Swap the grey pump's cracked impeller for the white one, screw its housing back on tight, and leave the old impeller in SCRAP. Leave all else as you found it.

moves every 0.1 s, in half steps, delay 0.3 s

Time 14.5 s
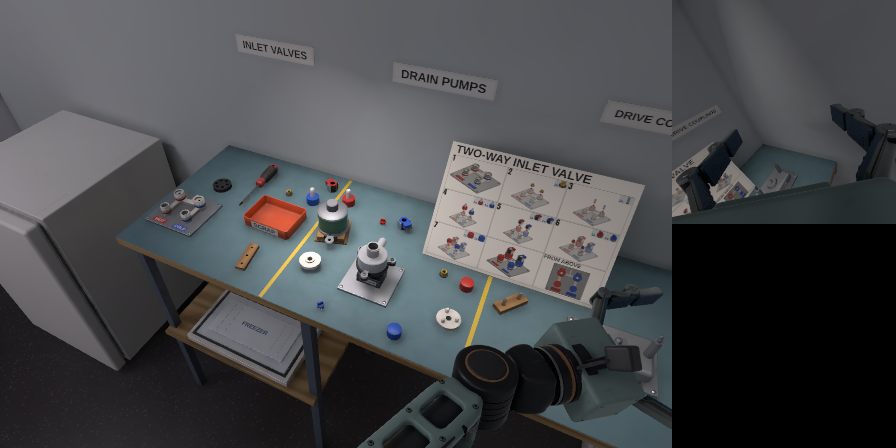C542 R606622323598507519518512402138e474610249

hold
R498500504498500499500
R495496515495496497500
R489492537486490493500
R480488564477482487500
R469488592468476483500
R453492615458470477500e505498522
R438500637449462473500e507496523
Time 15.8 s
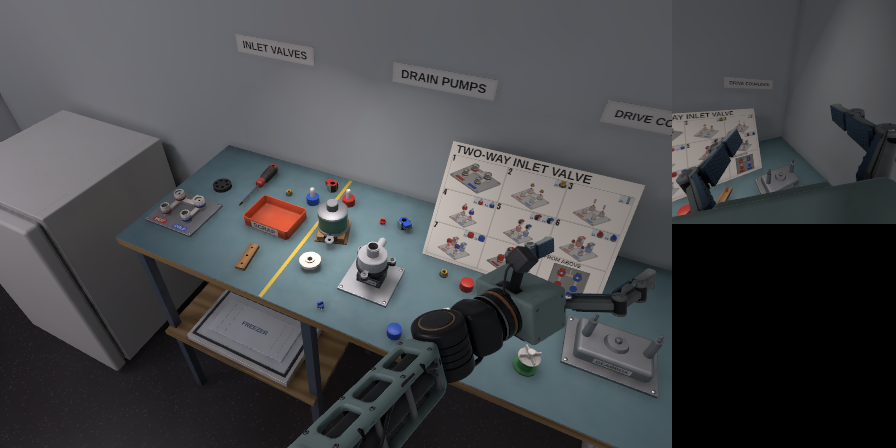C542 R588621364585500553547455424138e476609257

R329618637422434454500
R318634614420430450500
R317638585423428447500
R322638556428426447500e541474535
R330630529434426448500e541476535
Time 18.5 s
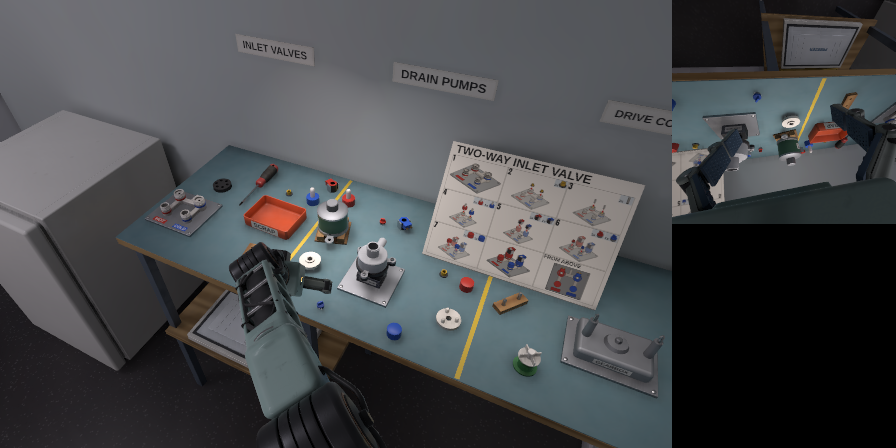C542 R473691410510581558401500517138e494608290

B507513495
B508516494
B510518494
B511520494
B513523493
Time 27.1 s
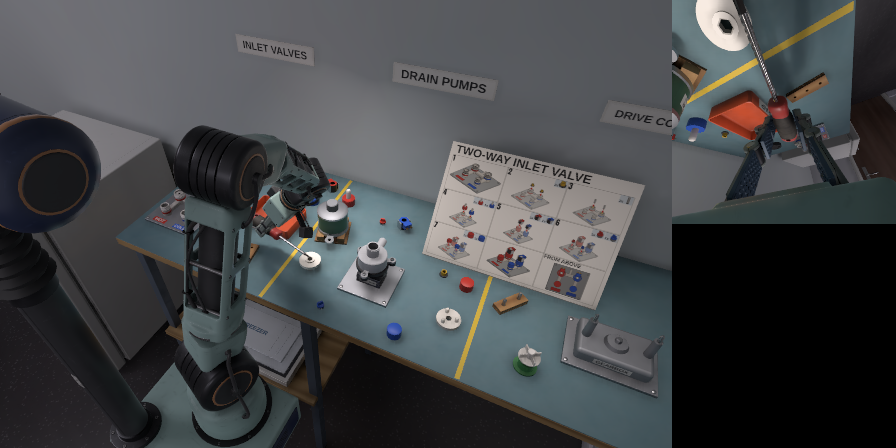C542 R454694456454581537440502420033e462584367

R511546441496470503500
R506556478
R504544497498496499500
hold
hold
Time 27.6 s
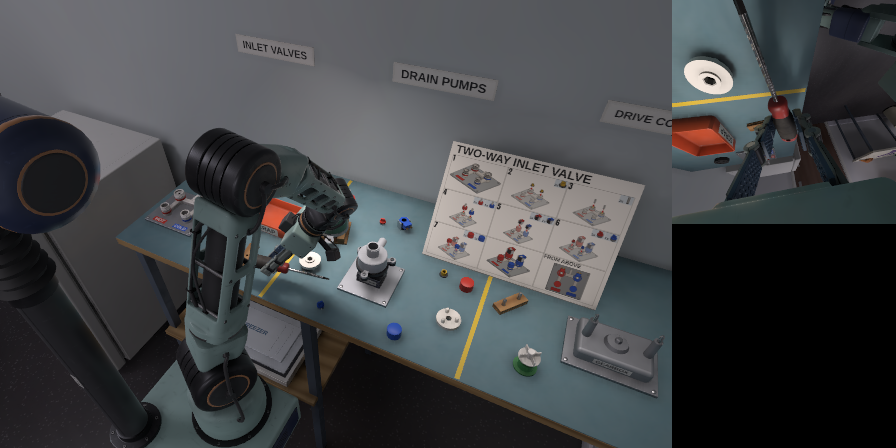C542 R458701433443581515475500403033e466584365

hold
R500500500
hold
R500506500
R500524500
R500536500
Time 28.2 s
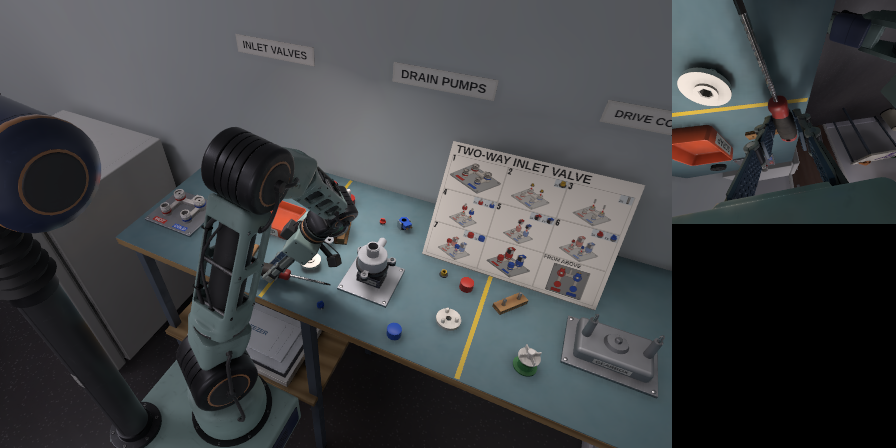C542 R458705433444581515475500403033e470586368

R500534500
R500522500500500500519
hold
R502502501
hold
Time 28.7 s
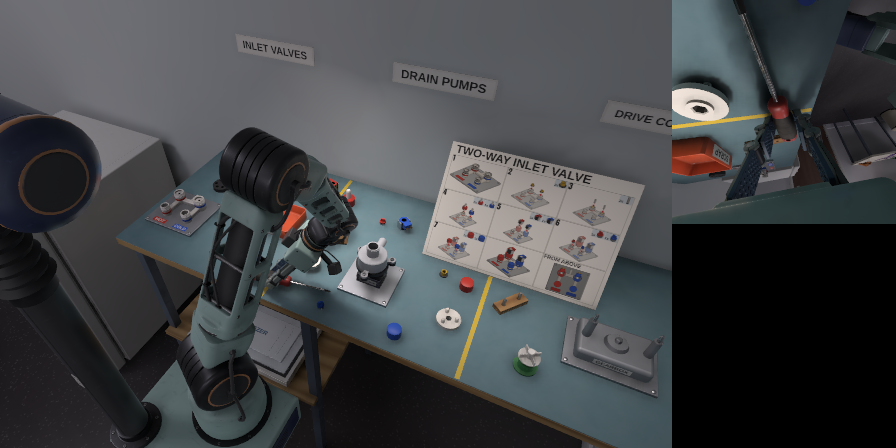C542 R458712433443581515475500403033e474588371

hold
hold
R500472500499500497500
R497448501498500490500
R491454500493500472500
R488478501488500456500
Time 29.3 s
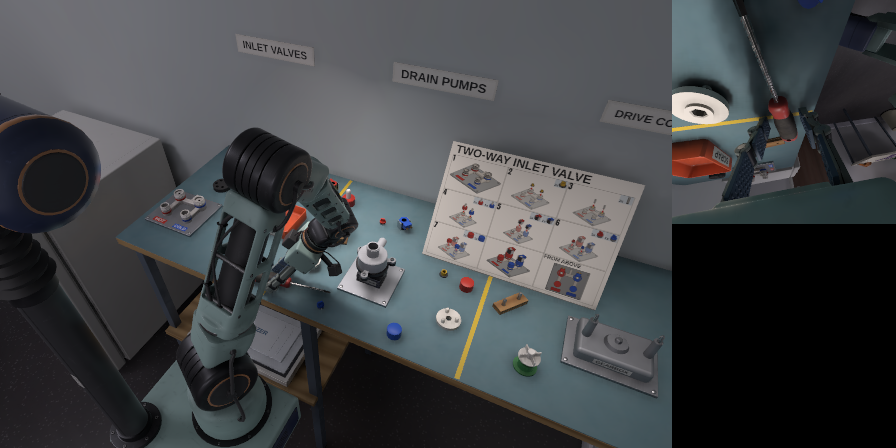C542 R458713433443581515475500403052e475589372

R488488503485500448500
R489492504486500447500
R489492504488500447500
R489492504488500447500
R490492502488500447500
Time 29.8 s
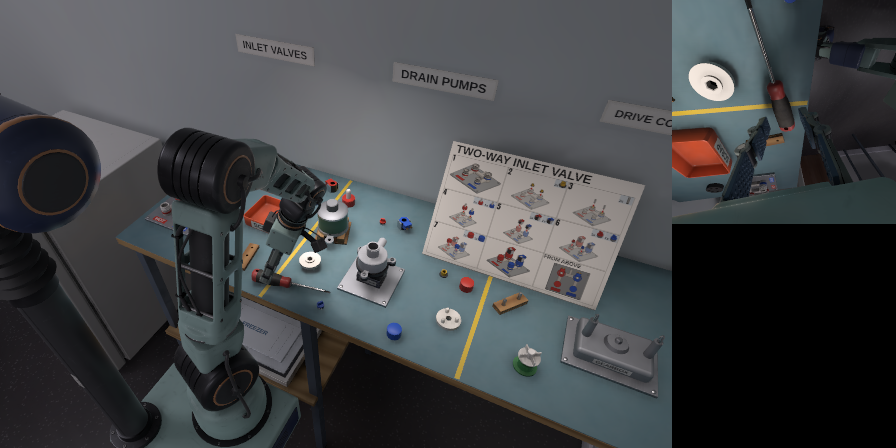C542 R456704433469595508475500403052e456582363

R492492503488500447500
R489492504488500447500
R491492505488500447500
R491490505488502447500
R489490504488502447500
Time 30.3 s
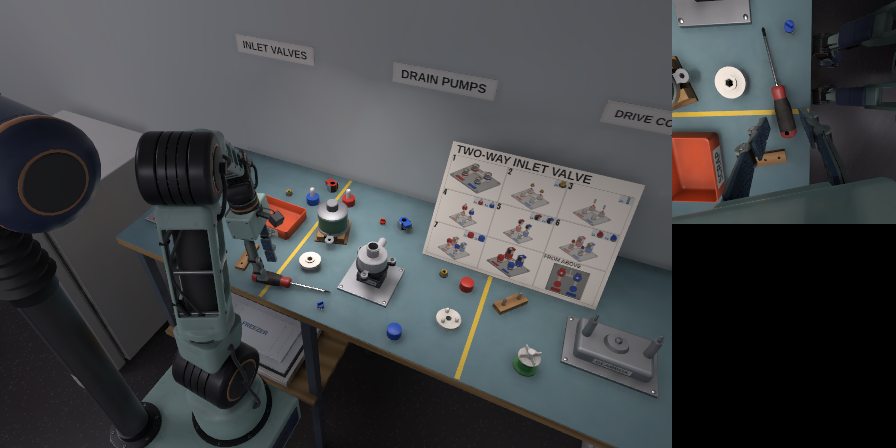C542 R454701434518598496476500403052e450582366

R489490504488500452500
R492492503491500460500
R497496501496500476500
hold
hold
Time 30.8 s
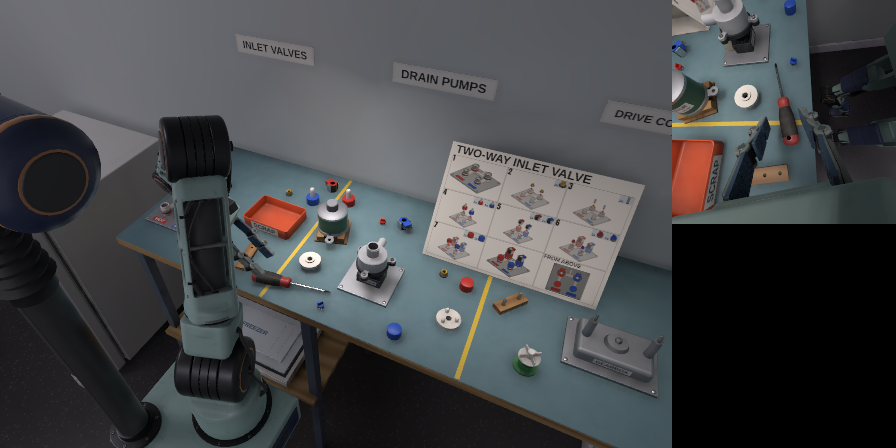C542 R450699435561578485476500403052e446590389

hold
R504524495497502501500
R510546494
R512554497500502500500
R512548497
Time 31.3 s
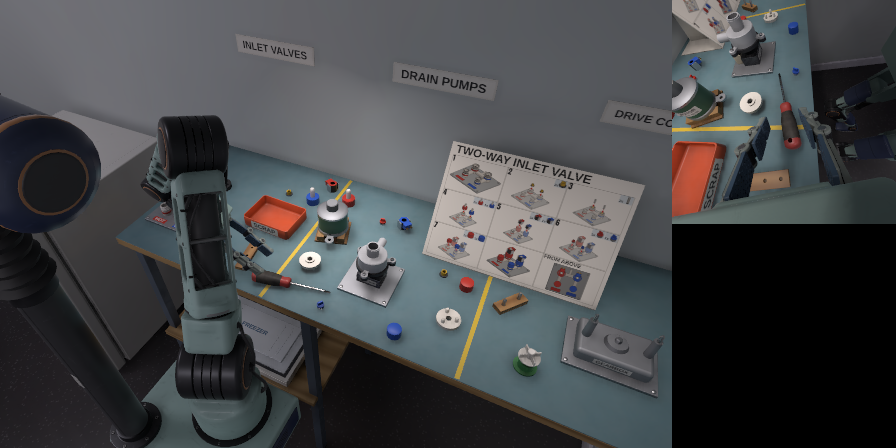C542 R450698436569571484476501403052e444593394

R511542496
R508534497
R505520498
hold
hold
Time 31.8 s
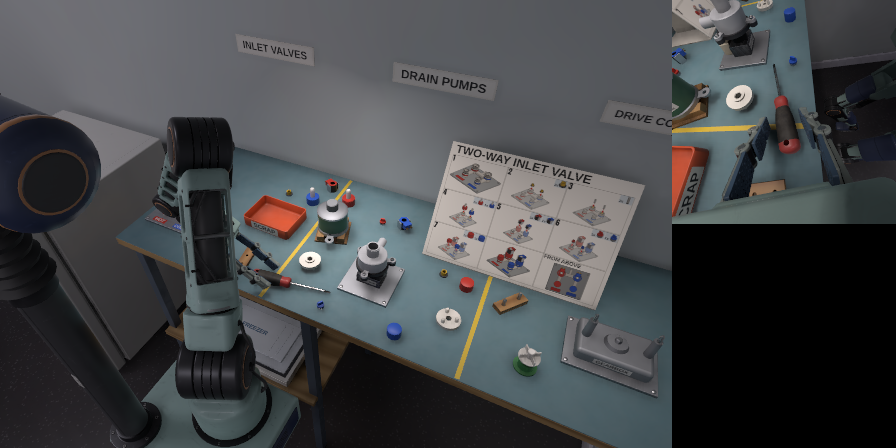C542 R453710435569570482474501403052e444598401

R500502500500500500460
R500502500500500500460
R500502500500500500460
R501502503502500501460
R501502503502500501490
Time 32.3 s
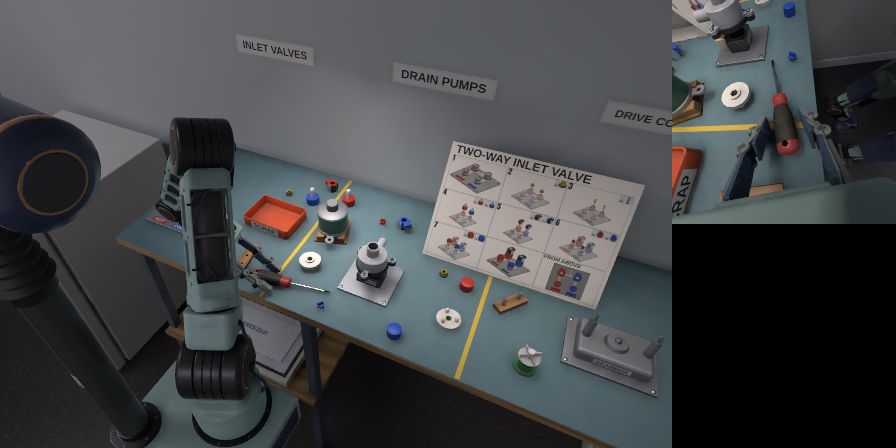C542 R453713434569570482474500403051e444599402

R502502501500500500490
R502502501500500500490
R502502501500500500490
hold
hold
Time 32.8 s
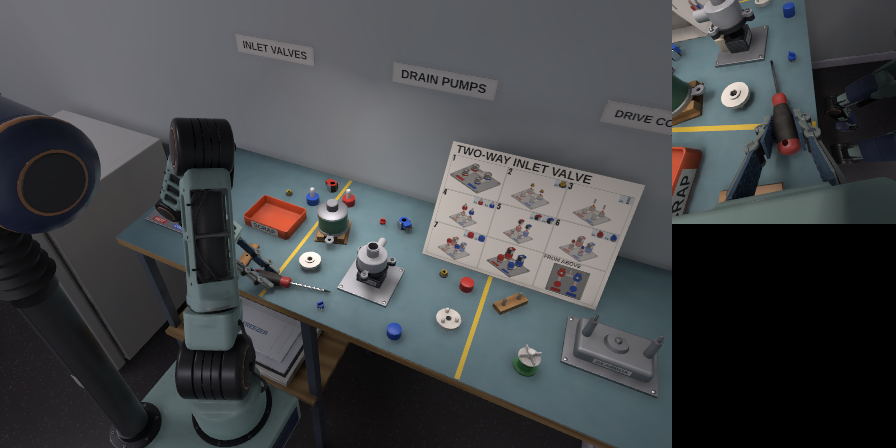C542 R453713434569570482474500403032e444599402

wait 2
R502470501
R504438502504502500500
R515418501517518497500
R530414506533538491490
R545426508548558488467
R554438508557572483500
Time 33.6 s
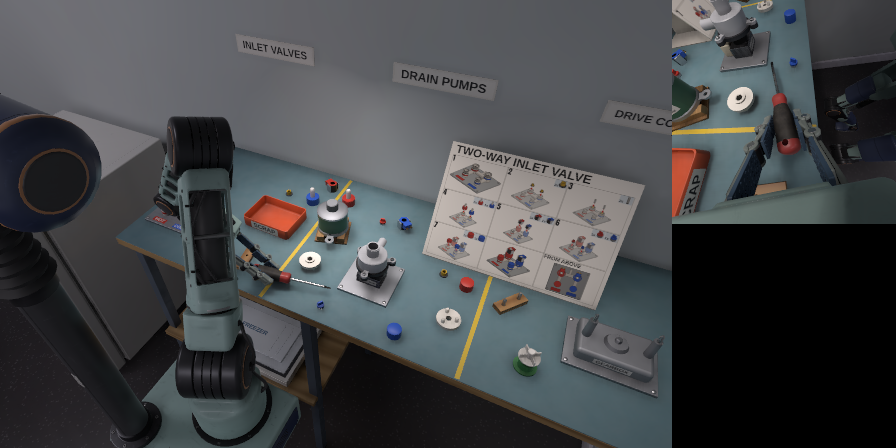C542 R454706434568571482473501404033e444595398

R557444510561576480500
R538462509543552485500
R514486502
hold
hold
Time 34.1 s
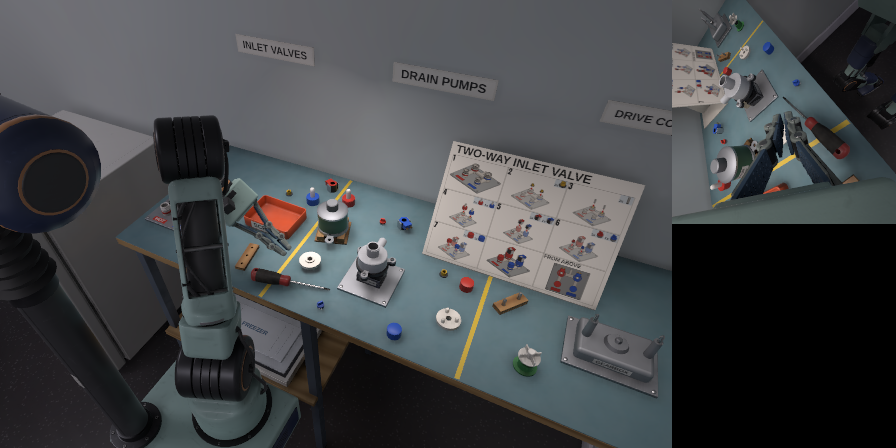C542 R466687436566572478432544441000e446588384

R487508500489486504540
R471518499477472507540
R454530498464456509540
R444538497455444510540
R442538496453442510529
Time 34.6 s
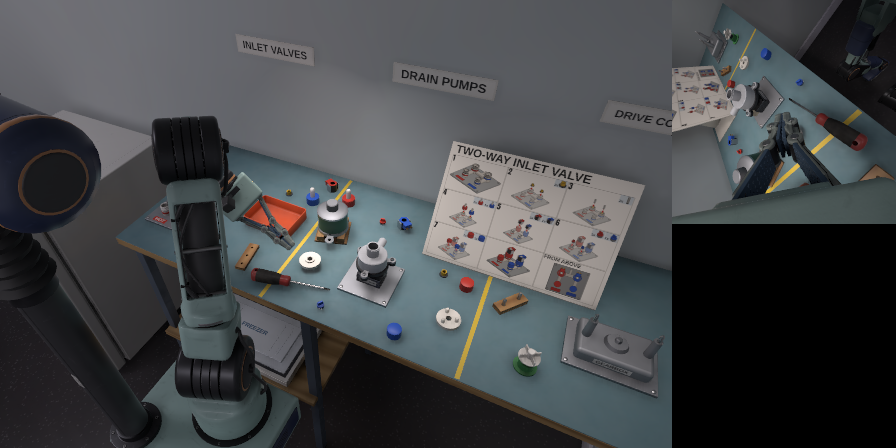C542 R467686437566572478430547446000e446588383

R446536496455446511500
R457530497464456509500
R470520499477470507500
R483510498487484505500
hold
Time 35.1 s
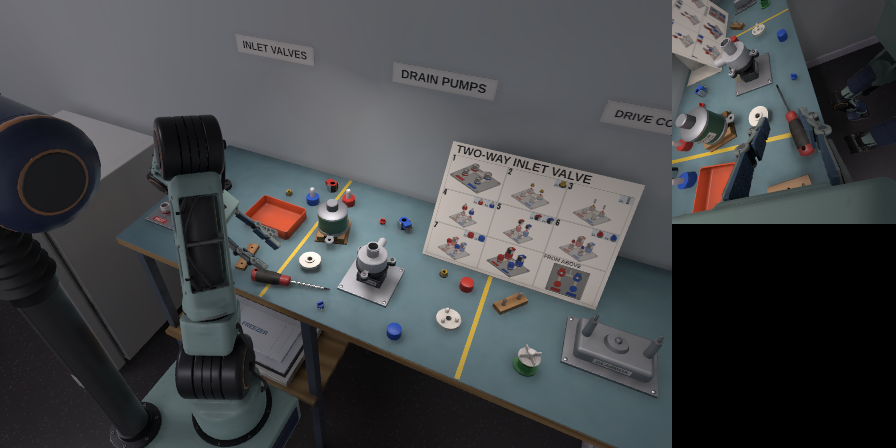C542 R453695436569570482464513408052e443592392

hold
hold
R507524499
R514546498
R516554499
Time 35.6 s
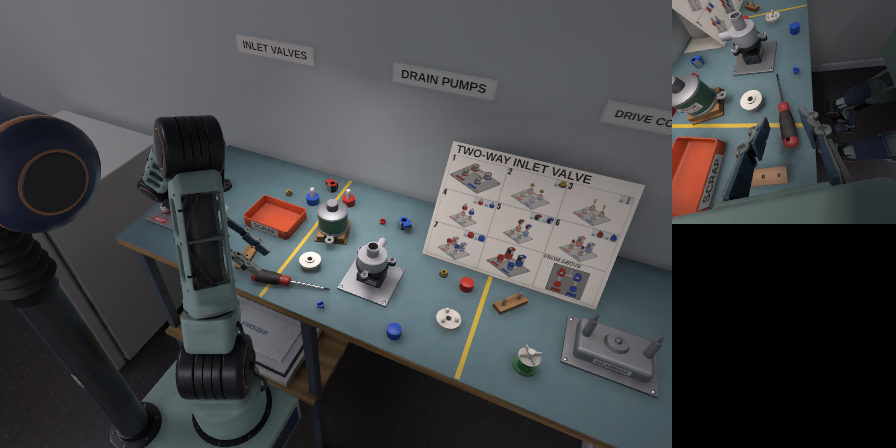C542 R448698436569570484477501403053e442593394

R514550498
R512542497
R510536498
R503520499
hold
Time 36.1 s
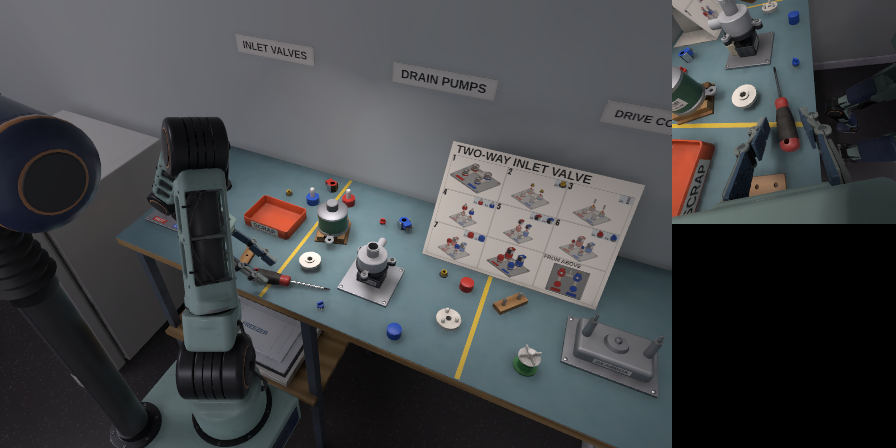C542 R451708435569570484477501403053e443597400

R500502500
R500502500500500500460
R500502500500500500460
R500502500502500501460
R501502503502500501490
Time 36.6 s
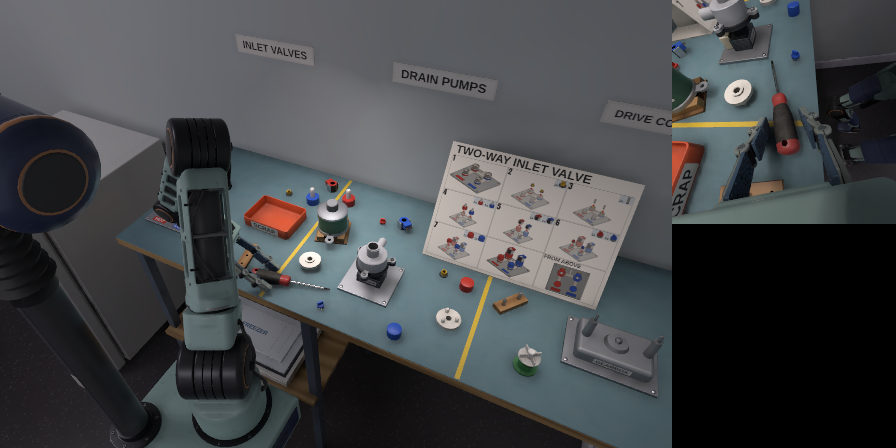C542 R453713435569570484477501403053e443598402

R502502501500500500467
hold
R502502501
hold
hold
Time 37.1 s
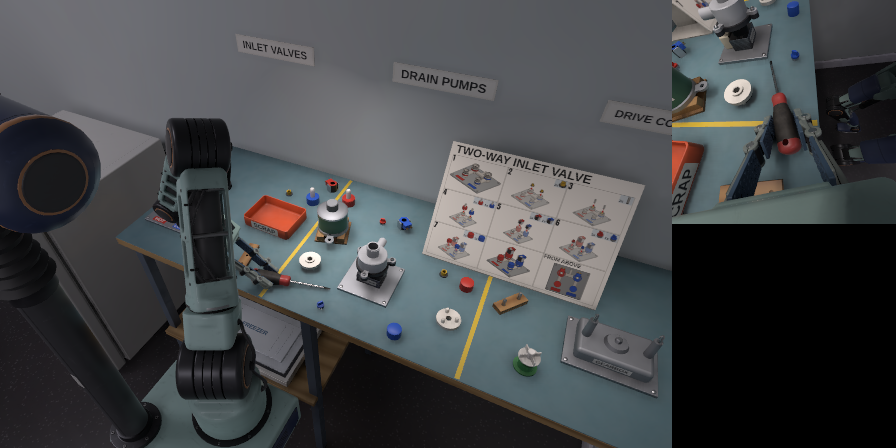C542 R453713435569570484477500403033e443599402

R502502501502500501500
hold
hold
R502470501
R505438503504502500500
R517416502517520497500
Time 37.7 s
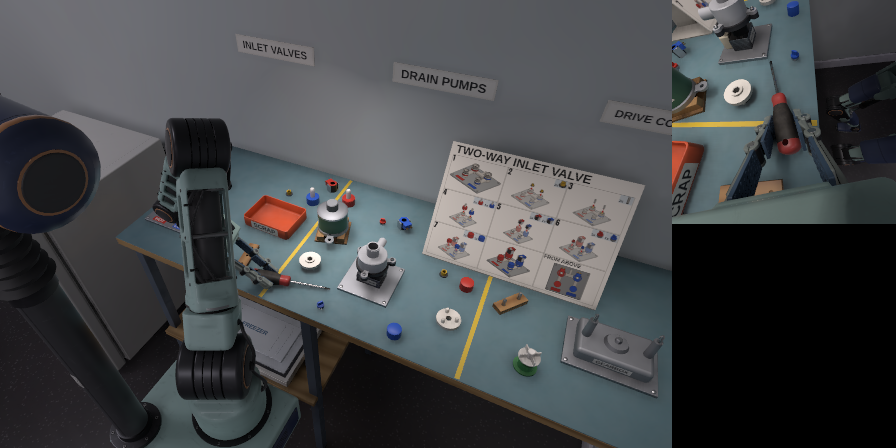C542 R453713435569570484477501403032e443598402

R530414503533540491500
R544424506548560488500
R554436508558570486500
R560442509561576483500
R559442511565578480500
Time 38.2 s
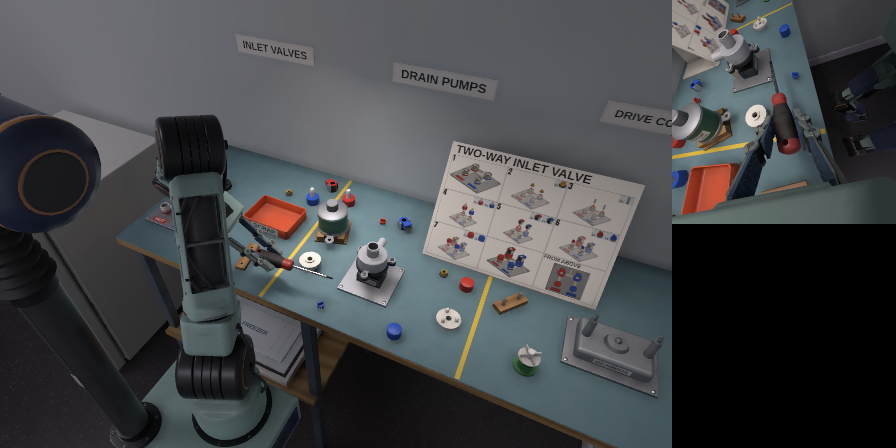C542 R457695436568571483458519411032e444591390

R557444510563578479500
R557444510561578479500
R559442511562580477500
R558444513560580476500
R558442513559580475500
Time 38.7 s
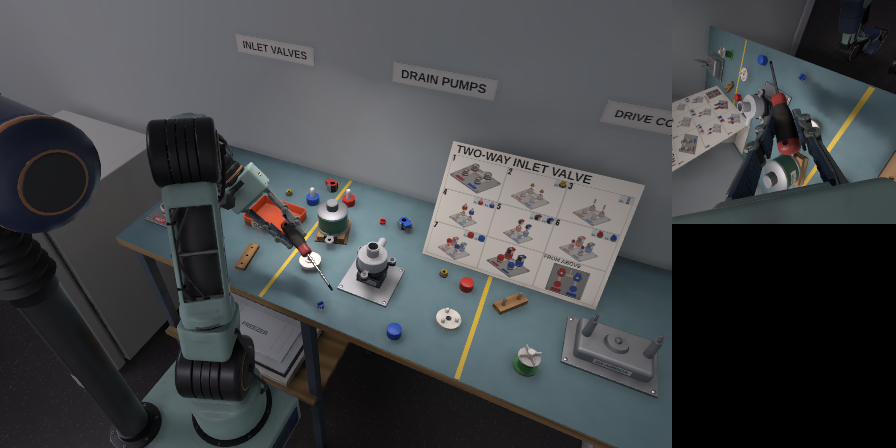C542 R473679438565573477424562483032e446586380

R558442513559578475500
R561442512560578473500
R561444512559580471500
R560444513557580470500
R559444515555580469500
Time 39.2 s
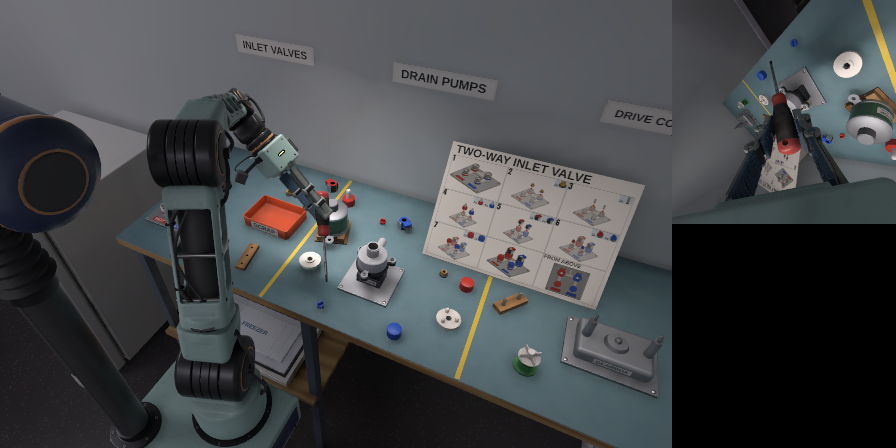C542 R489663441561574471460560569032e448586378

R560444513553578468500
R557454512550574471500
R543490507538556476500
R527528504523536484500
R512550503511516492500
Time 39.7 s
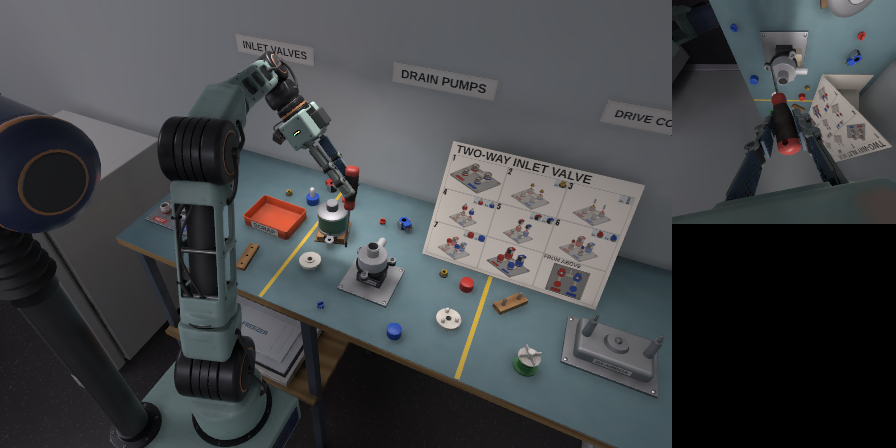C542 R505648444557574465536516592032e451587382

R504552502
R498532499
R498510499
hold
hold
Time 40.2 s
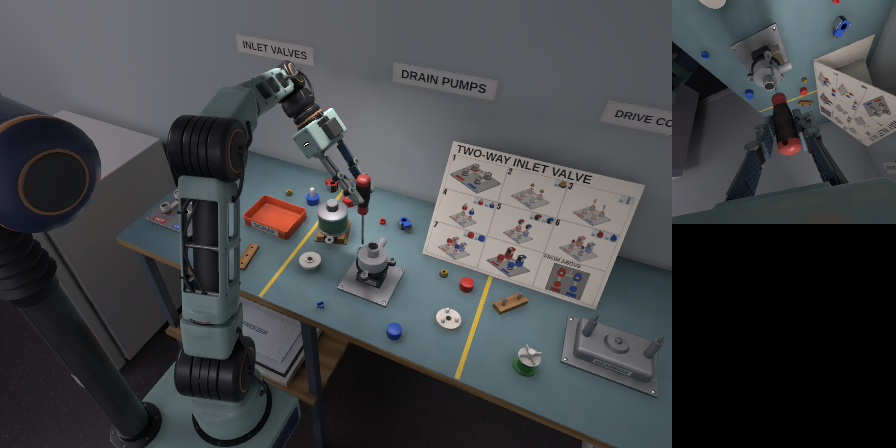C542 R511657445556574463557498582032e452589386

R496502503
R493506505
R496506503
R500506500
R504506497
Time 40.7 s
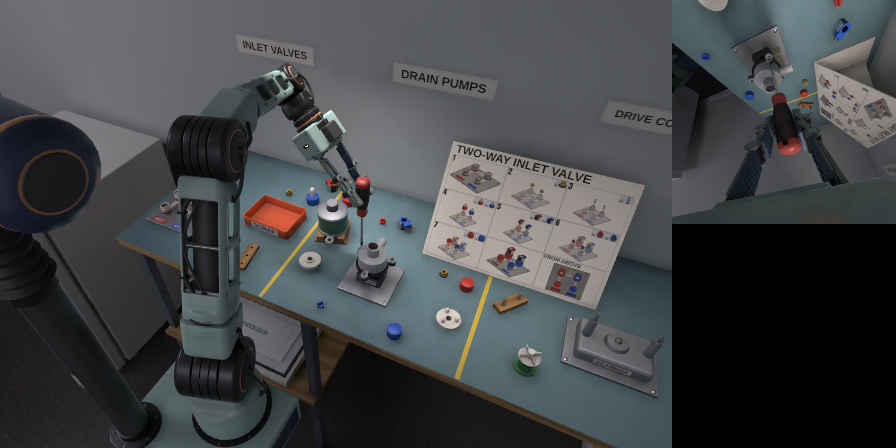C542 R510657445556575464557498582032e452589386

R501506498
R501506498
R500508500e508502502
hold
hold
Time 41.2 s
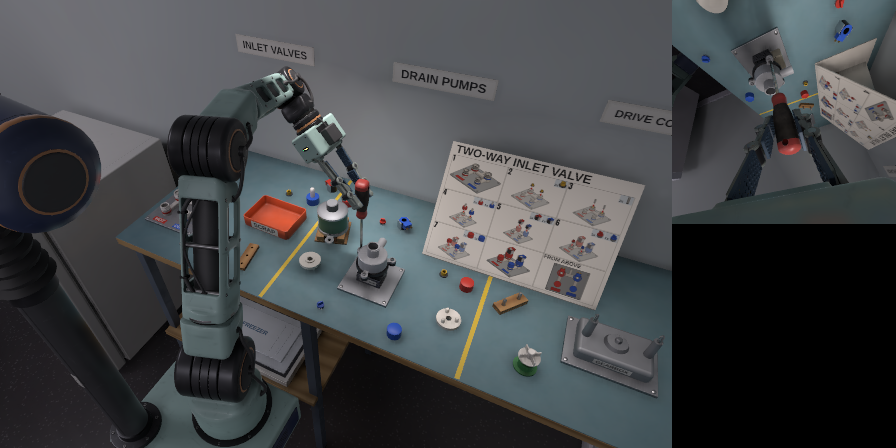C542 R510659445556575464557498582032e452589387

hold
R500502500504500506500
R502502501509500513500
R500502500515500520500
R498502499518500527500
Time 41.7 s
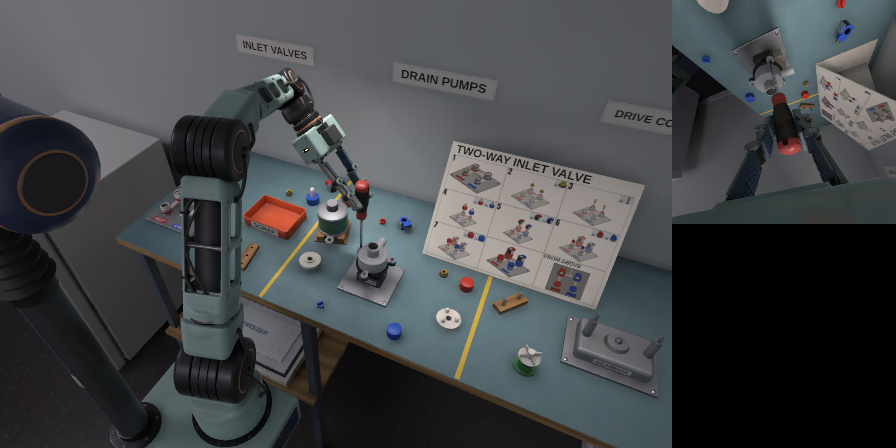C542 R510659445556575463557498582032e453590387

R500502500521500530500
R500502500520500532500
R500502500518500531500
R500502500519498529500
R500502500519498529500
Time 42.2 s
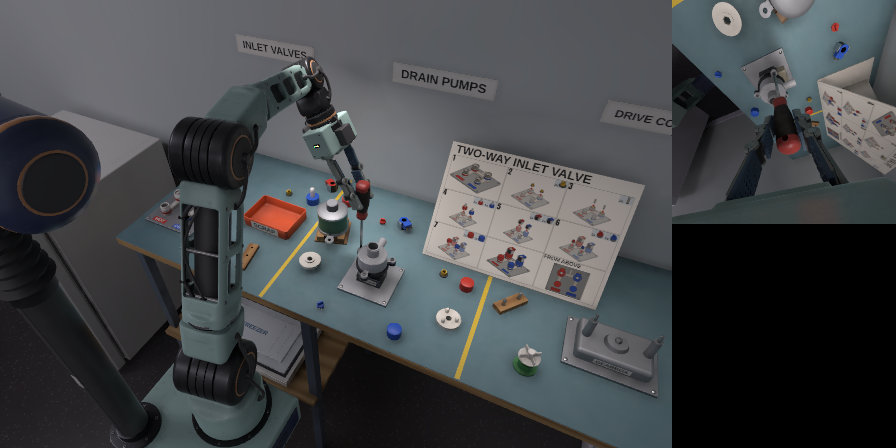C542 R511659445539589476557497582032e456587380

R499502502521500530500
R502504501521500530500
R502504501521500530500
R502504501516500526500
R499504502512500517500
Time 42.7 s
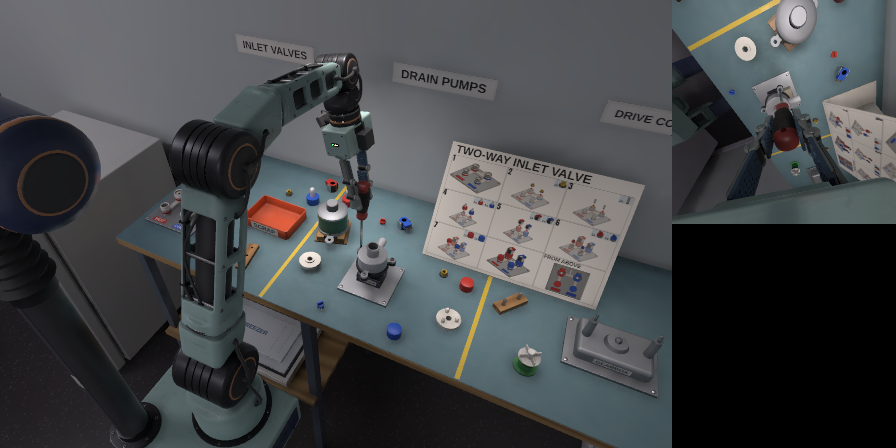C542 R511659444515598492557498582031e459585374

R496504503508498511500
hold
hold
hold
R498506504500478500500
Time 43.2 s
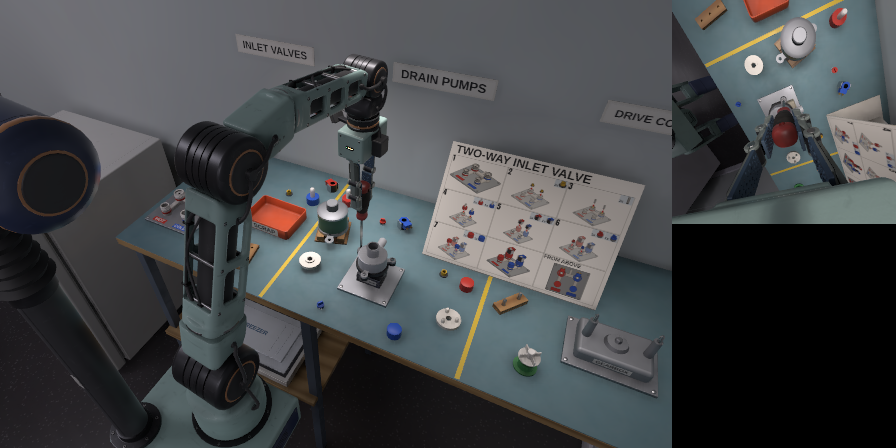C542 R512659444500600502557498582031e461585371

R497506501498454499500
R498506499500426500500
R499506497500406500500
R501506498500394500500
R501506498499392502500
